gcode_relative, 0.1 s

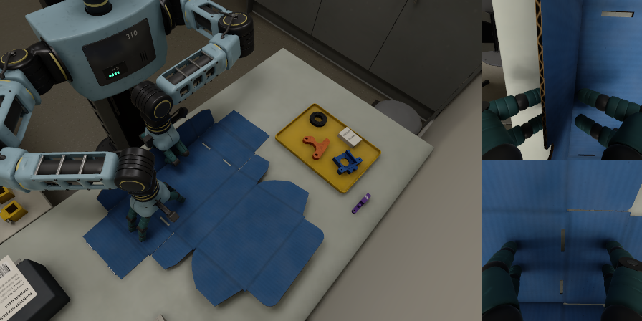R 519 -193 14, 1 0 -100, 13 -99 0, 112, tips 19 -66 131, 19 66 131, -19 67 131, -19 -67 131. L 393 -73 13, 0 -1 -100, 99 13 0, 32, tips 19 24 109, 19 -24 109, -19 -24 109, -19 24 109. Base. Camera 830 -255 739, -34 38 -86, 68 73 6

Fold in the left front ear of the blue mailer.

T1 G91 G1 X0.0 Y0.0 Z0.0 A0.0 B0.0 C0.0 S101.2
T2 G91 G1 X-0.9 Y11.7 Z-0.8 A0.0 B0.0 C0.0 S32.6
